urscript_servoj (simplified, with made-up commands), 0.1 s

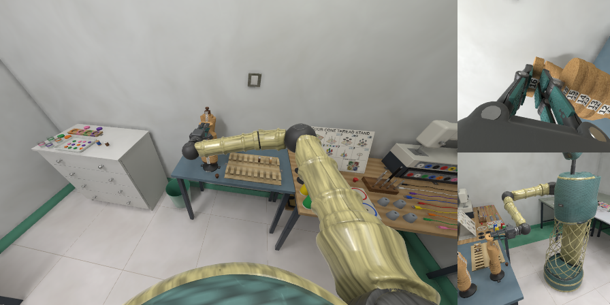R joints 87 21 76 95 -2 95 15, 941 -17 354, 94 -34 0, 0 0 -100, 15. Torso joints 723. Base. Head -10 40. Camera 134 -16 823, 75 -14 -64, -18 -98 0
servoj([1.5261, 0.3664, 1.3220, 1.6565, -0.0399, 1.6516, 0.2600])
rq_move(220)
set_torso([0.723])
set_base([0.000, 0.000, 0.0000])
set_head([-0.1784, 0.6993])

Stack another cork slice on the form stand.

servoj([1.5213, 0.3655, 1.3176, 1.6552, -0.0444, 1.6526, 0.2654])
rq_move(255)
